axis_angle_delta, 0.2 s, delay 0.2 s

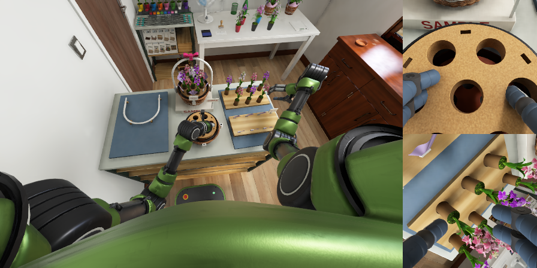R 612 -512 183, 48 44 -76, 32 72 62, 46, tips 0 -32 145, 12 31 147, -12 31 147. L 502 -64 125, 63 -1 -78, -10 -99 -7, 71, tips 0 45 146, 12 -39 147, -12 -48 147. Base. Camera 96 -10 804, 45 -6 -89, -13 -99 0

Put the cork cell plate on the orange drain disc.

right position: 0.0 0.0 0.0; rotation: 0.72 0.70 0.00 0.1; gripper: 4.6; thumb: 0.0 0.0 0.0; index: 0.0 0.0 0.0; middle: 0.0 0.0 0.0
left position: 0.0 -0.2 -0.7; gripper: 5.7; thumb: 0.0 -0.5 -0.1; index: 0.0 0.1 0.0; middle: 0.0 1.2 -0.1
base: 0.0 0.0 0.0
